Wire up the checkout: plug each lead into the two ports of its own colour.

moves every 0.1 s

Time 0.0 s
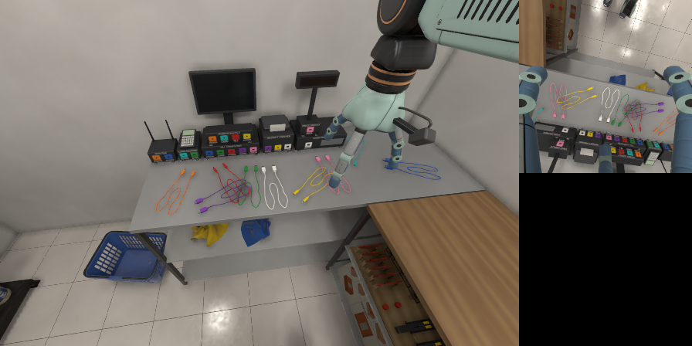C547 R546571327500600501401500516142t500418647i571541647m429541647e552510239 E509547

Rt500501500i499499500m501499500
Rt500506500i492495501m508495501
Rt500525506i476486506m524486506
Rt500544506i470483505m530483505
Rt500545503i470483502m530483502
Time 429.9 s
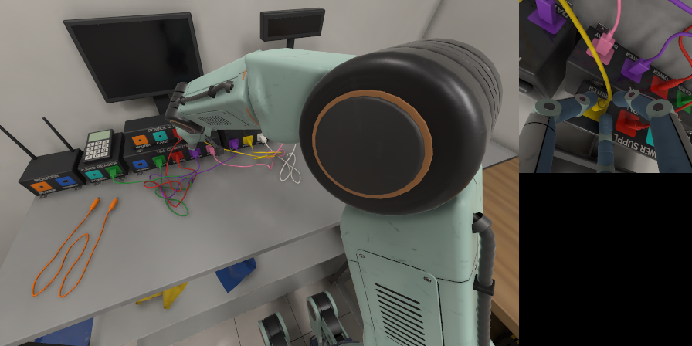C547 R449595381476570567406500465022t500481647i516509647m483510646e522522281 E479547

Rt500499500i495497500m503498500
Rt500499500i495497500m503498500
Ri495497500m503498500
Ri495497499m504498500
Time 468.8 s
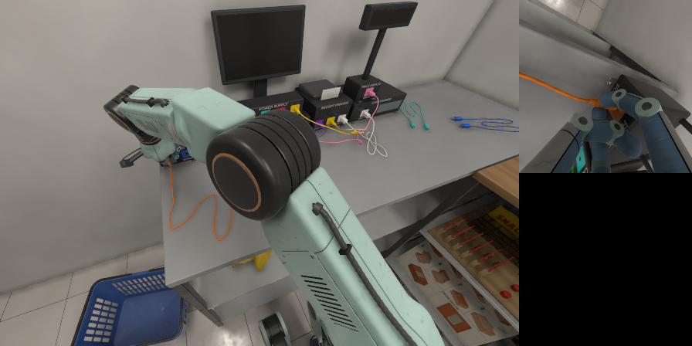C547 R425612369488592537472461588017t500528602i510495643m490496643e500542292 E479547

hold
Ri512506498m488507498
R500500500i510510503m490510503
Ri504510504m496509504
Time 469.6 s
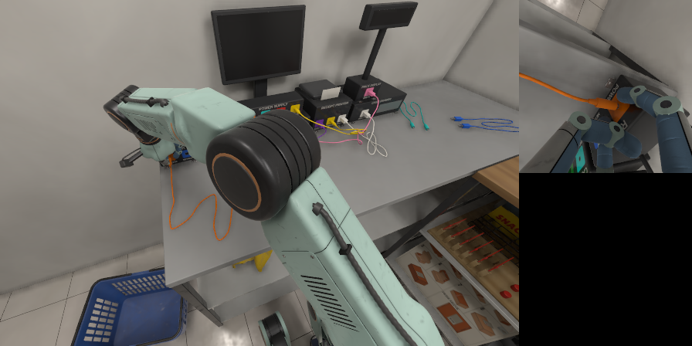C547 R425612369487592537472460587037t500528602i523511646m477512646e500542292 E479547

Ri494504501
Ri493505500m501500500
Rt500488520i498500499m503499500
R501496499500499499500t500455542i500500499m502499500
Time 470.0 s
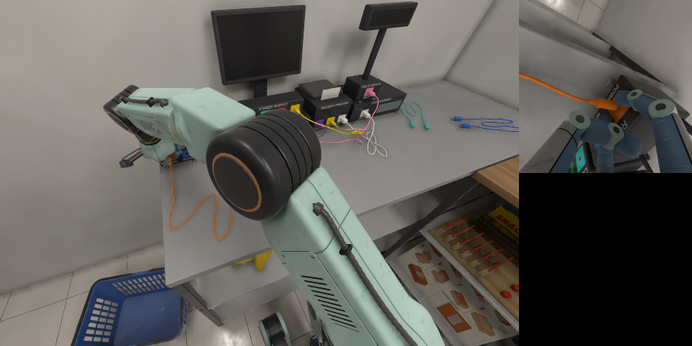C547 R425612369487592538472460587032t500527606i518511647m479512647e500542292 E479547

R502493496500497498500t500458538
R502492495499490494500t500463523
R501494496499483490500i501500500
R500496497500478487500t500492503
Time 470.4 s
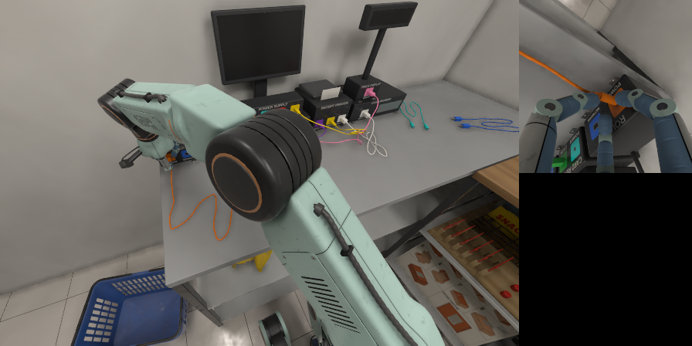C547 R425609367489593536460463584025t500483645i519511646m480511647e499542291 E479547

R500496496502475485500
R501495495504475485500
R501496495505475486500t500499500
R501497494506475487500
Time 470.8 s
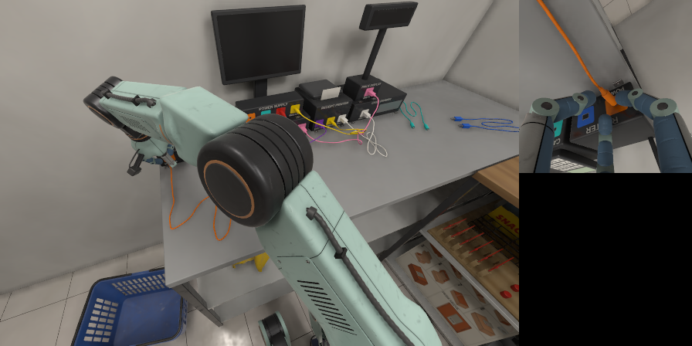C547 R426607365497593538422474557028t500478647i519511646m480511647e497542290 E479547

R501497494508475488500
R501498493510475488500
R501500493510475489500
R500503494511475490500
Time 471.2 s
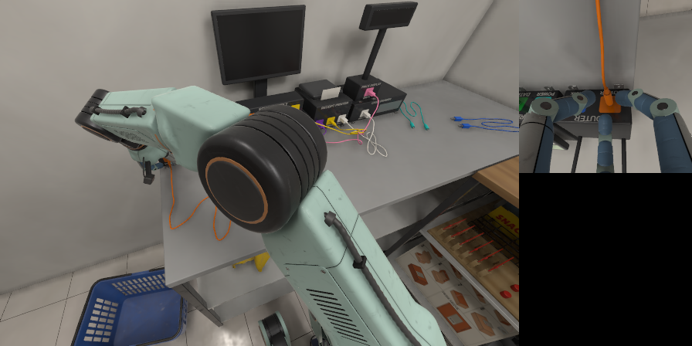C547 R426606363497587549404484521029t500477647i519511646m480511647e500537286 E479547

R500504495512475492500
R500505498513476494500
R500505501513477495500
R500505502511480496500
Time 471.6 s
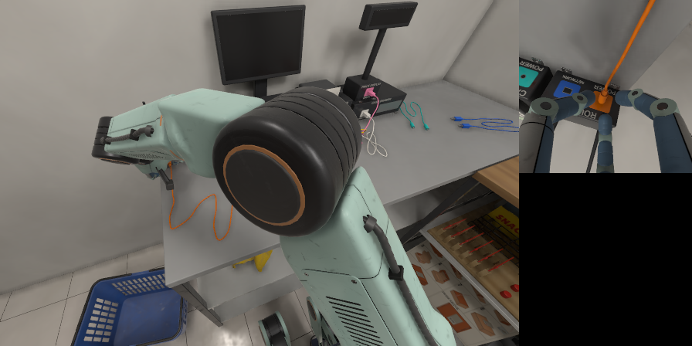C547 R426608362485577562402495483029t500477647i519511646m480511647e505531282 E479547

R500504502509484498500
R500503502506489499500
R500502501504493500500
R500501500502497500500
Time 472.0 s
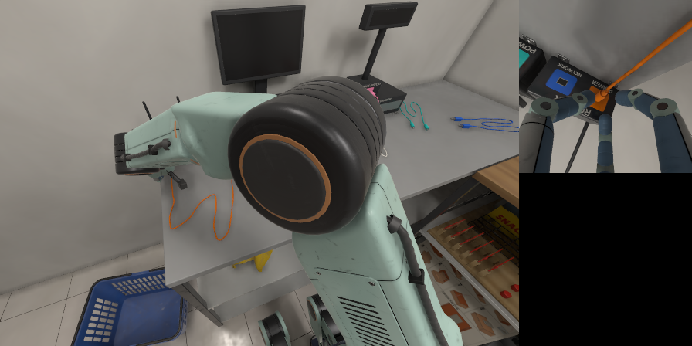C547 R425609363475571566406500465029t500477647i519511646m480511647e509529281 E479547

R500500500
hold
hold
R499504503
R497508506
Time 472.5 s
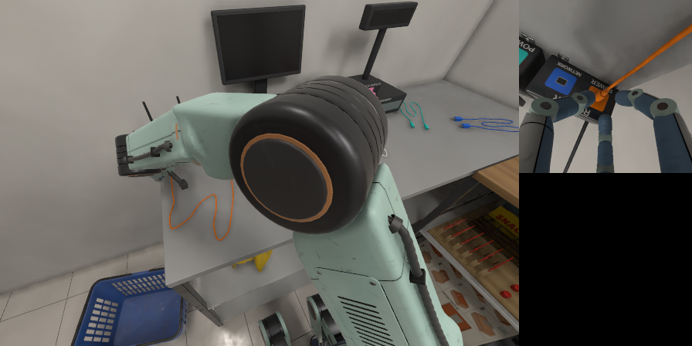C547 R425610364475570566406500465029t500477647i519511646m480511647e508529282 E479547

R496509507
R497507506
R498506505
R499504505
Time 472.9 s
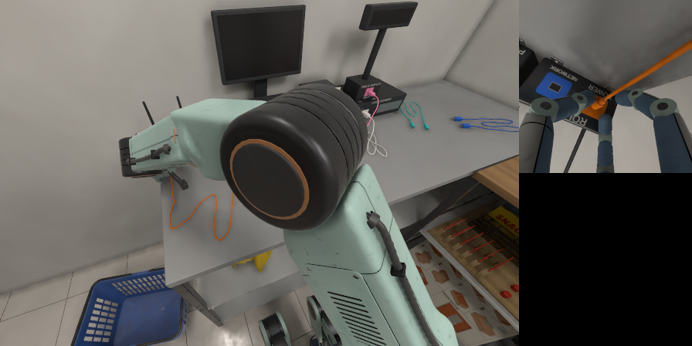C547 R424613366475571566406500465029t500477647i519511646m480511647e506532284 E479547

R499502503
hold
hold
hold
Rt500505500i496498500m505498500
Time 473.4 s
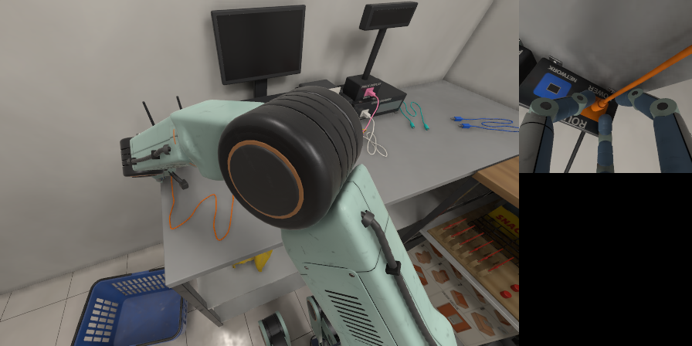C547 R424614367475570566406500465029t500478647i519511646m480511647e506532284 E479547

hold
Rt500505500i496498500m505498500
Rt500499500i496497500m505497500
Rt500499500i496497500m505497500
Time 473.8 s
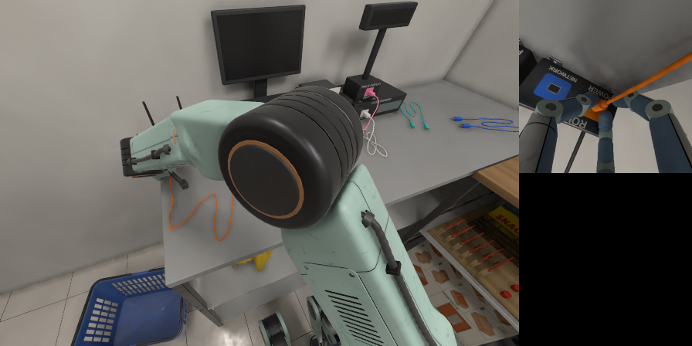C547 R424614367475570566406500465018t500481647i515508647m486508647e506532284 E479547

Ri496497500m505497500
Ri496498500m505497500
Ri496498500m505497500
Ri496498500m503498500
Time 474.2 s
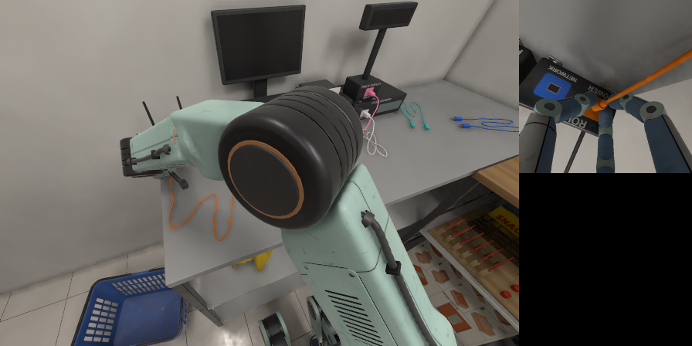C547 R423613367475570566406500465012t500480647i510506647m491506648e506532284 E479547

Ri495497500m500499499
Ri495497500
Rt500501500i499499500m502498499
Rt500512495i487493491m516491491
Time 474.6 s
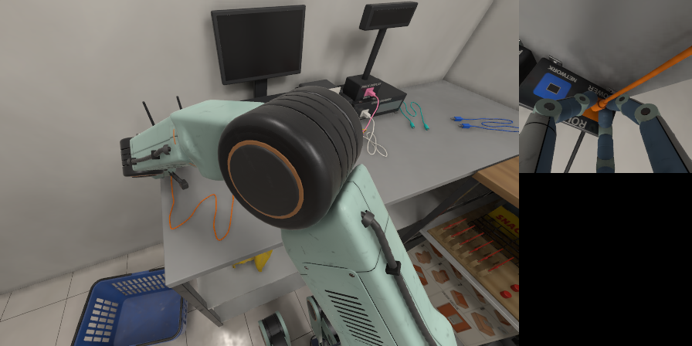C547 R424614367475570566406500465009t500480647i507504647m491505647e506532284 E479547

Rt500523488i476486479m528484479
Rt500530481i468482468m534480468
Rt500528482i470482470m531480470
Ri469482470
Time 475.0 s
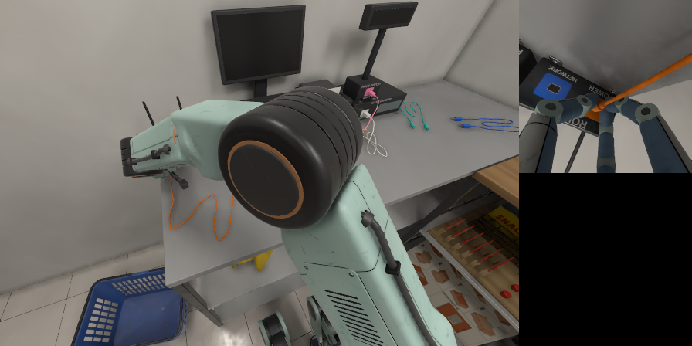C547 R424614367475570567406500465003t500483646i505503645m495504645e506532284 E479547

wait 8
Rt500527483i469482469m530480471
hold
hold
R500500500
R499499502
R499499504t500525485i471483472m527481475
R498499505t500521489i475485478m522483482
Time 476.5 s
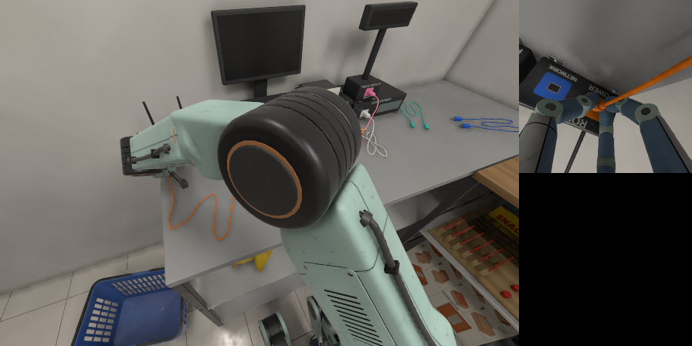C547 R423613368475571566406500465003t500483646i505503645m495504645e505532285 E479547

R497499505t500523487i472484475m525481479
R496500505500500500500t500526484i469482470m527480475
R497499504t500528483i468482468m529479473
R499498504
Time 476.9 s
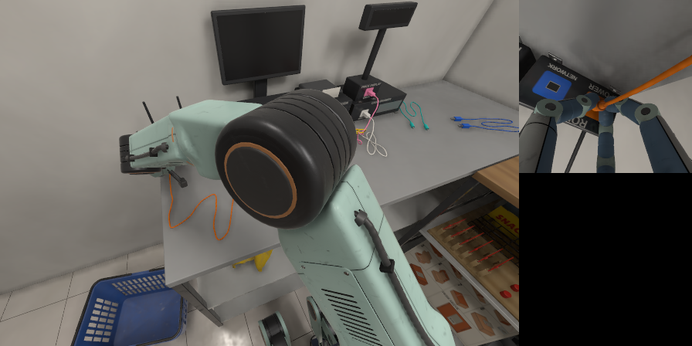C547 R423613368476571566406500466003t500483646i505503645m495504646e505533285 E479547

R500498505t500527483
R501499505m528479473
R500501505
R499501505
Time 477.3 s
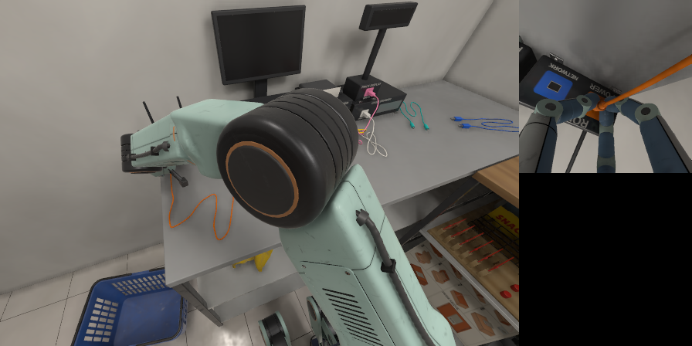C547 R423613369476571566406500465003t500483645i505503645m495504646e505533285 E479547

R497501504
R496499504
Ri468481467m527479474
R499497505
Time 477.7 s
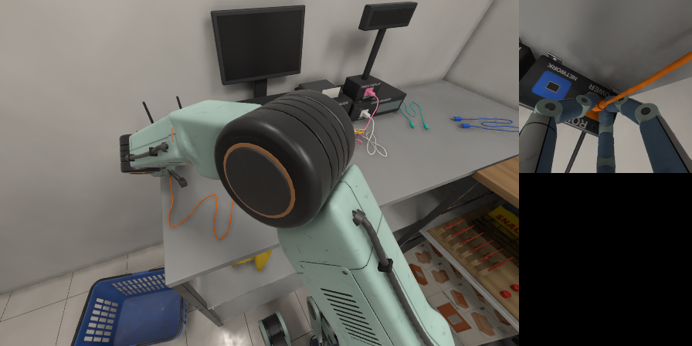C547 R423613369476571566406500466003t500483646i505502645m495504645e504533285 E479547

R500497506
R500498506
R500499506
R499499506
R498499506
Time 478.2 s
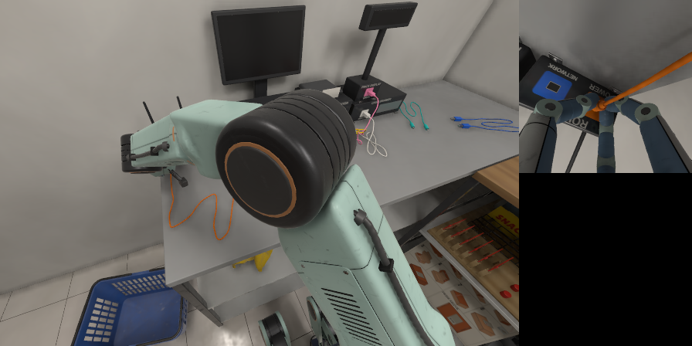C547 R423613369476571566406500465003t500483645i506502645m496504645e505533285 E479547

Rt500527484i467481466m526479475
hold
Ri469483471m531481470
hold
R499499504t500537472i460478452m539476451
R500499502t500539469i458477446m540475445
R500499500i458477445m541475444
R501499498t500539469
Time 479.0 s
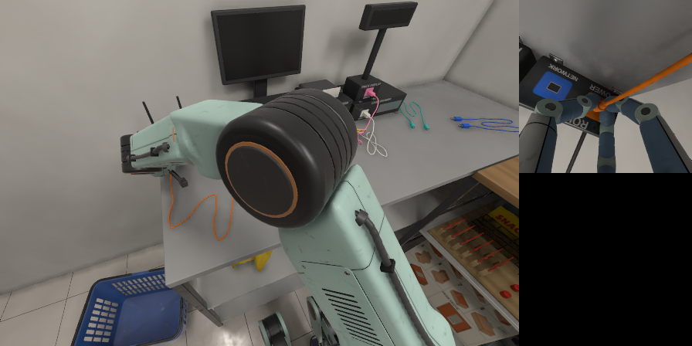C547 R423613368476571566406500465003t500484645i505503645m496504645e505533285 E479547

R501500497
Rt500537471i460477449m540475448
hold
Rt500539469i459477445m541474444
hold
R500500499
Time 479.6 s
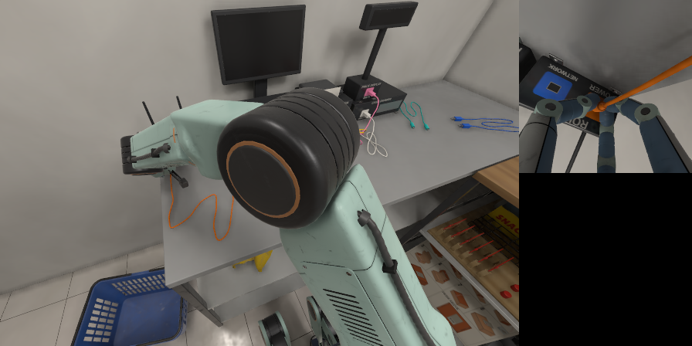C547 R423613368475570566406500465002t500484645i505502645m496504645e505533284 E479547

hold
Ri459477446
hold
R500500500
hold
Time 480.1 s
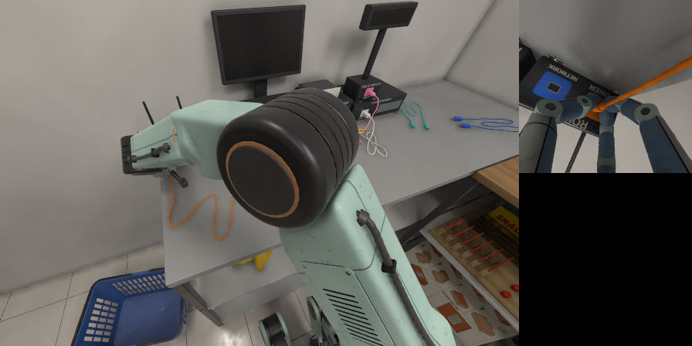C547 R423614368475571566406500465002t500484645i505502645m496504645e505533285 E479547

Ri460477446m540474445
hold
Rt500530480i468481465m532479464
Rt500510496i491493493m509493493
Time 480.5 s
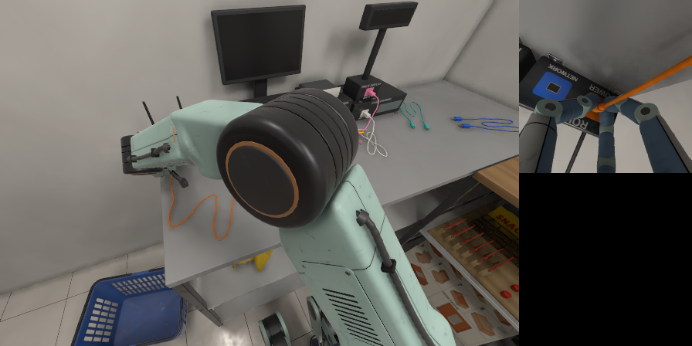C547 R423614368475571566406500465002t500484645i505502645m496504645e505533285 E479547

Rt500499500i504500500m496501500
Rt500497500i506501500m494502500
Rt500496499i507502500m492502500
Rm495501500
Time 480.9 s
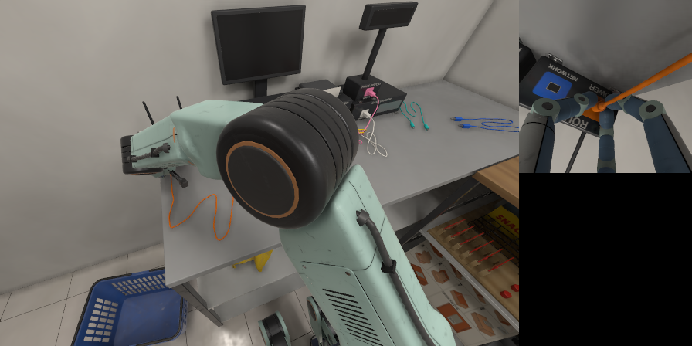C547 R423614368475571566406500465012t500480645i511503645m491506645e505533285 E479547

Ri502501500
Rt500500501i506504501m493503501
Rt500502501i505505501
Rt500502501
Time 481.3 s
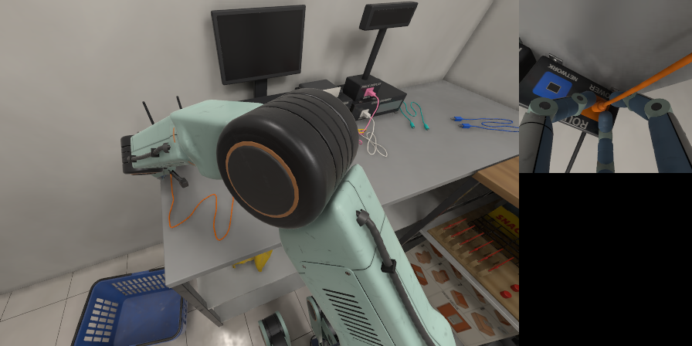C547 R423614368475571566406500465021t500479646i516507646m485509646e505533285 E479547

R501499498
R503495493500501500500m498501501
R506489485499504500500
R514479477497510500500
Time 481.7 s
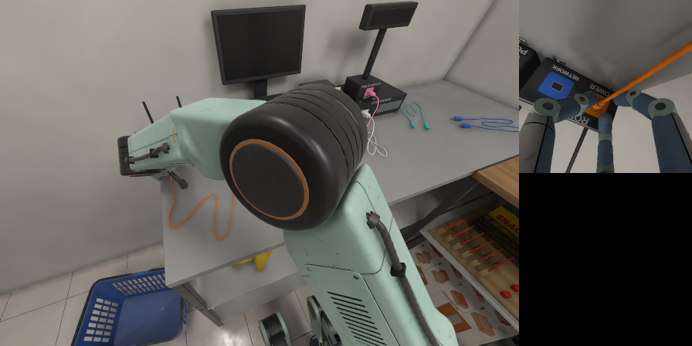C547 R425611365477571567405500467024t500480646i518509646m482510646e507531283 E479547

R524472473494517500500i499500500m501500500
R535472470492524500500m501500500
R544475471491529501500
R552480480491531502500
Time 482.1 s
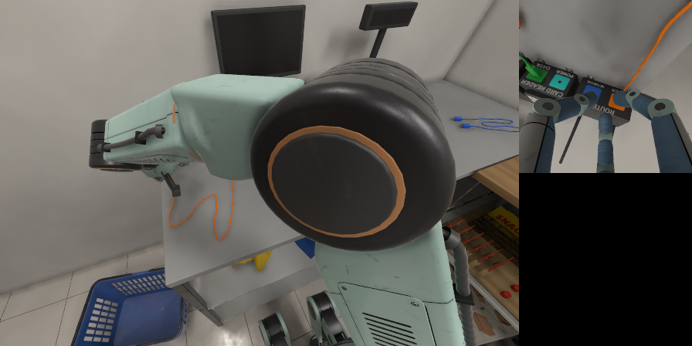C547 R437601354494576564400497494023t500480646i517509646m483510646e514523276 E479547

R556484490491531503500
R559488501491532504500
R560492509491532505500
R560495516492532506500
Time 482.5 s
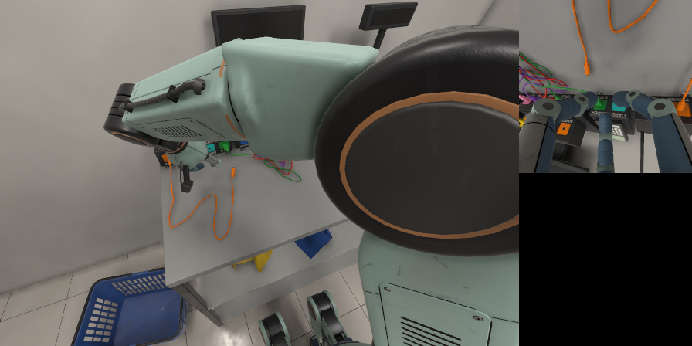C547 R465595351517586549411492545023t500480646i517509646m483510646e523519274 E479547

R559497520493531507500
R559498523495532508500
R558498523496531508500
R558498523497531508500
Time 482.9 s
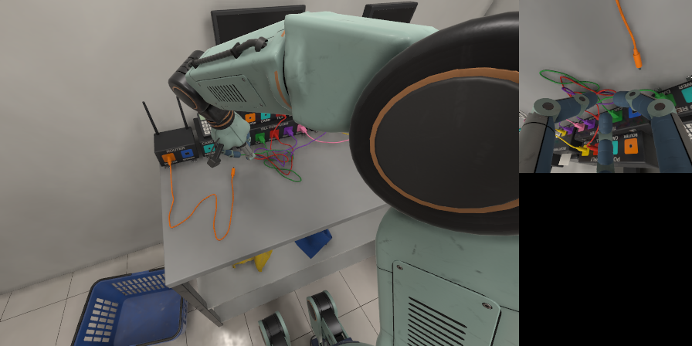C547 R490594360524592531442488580023t500480646i517509646m483510646e530518276 E479547

R558498523498531508500
R559499523499531509500
R559499523500531509500
R558498522502530509500
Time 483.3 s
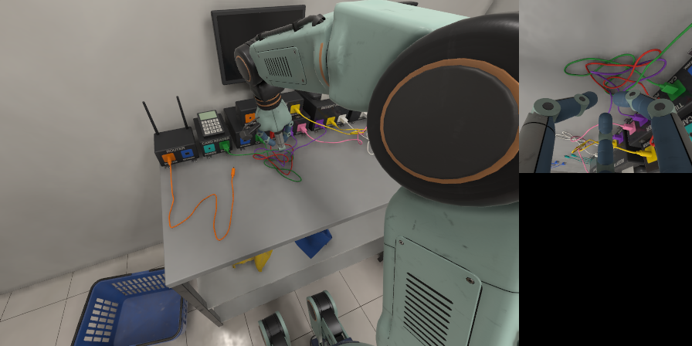C547 R516594370522596518486485598023t500480646i517509646m483510646e535518280 E479547

R557498522503530508500
R559498522504531508500
R558499522505530507500
R556498521506529506500
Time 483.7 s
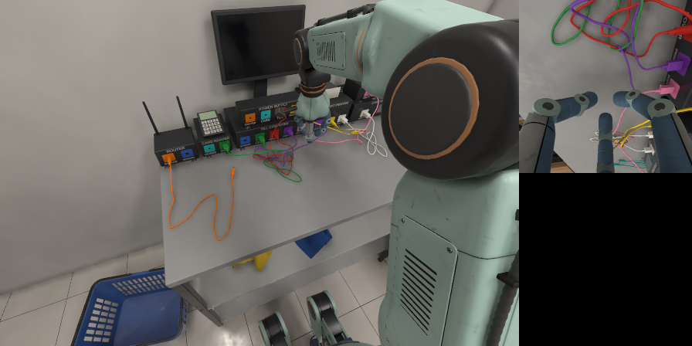C547 R541593379517598514533481593023t500480646i517509646m483510646e540520285 E479547

R553497520506527506500
R546496517506522504500
R536497513504515502500
R523498508502509501500
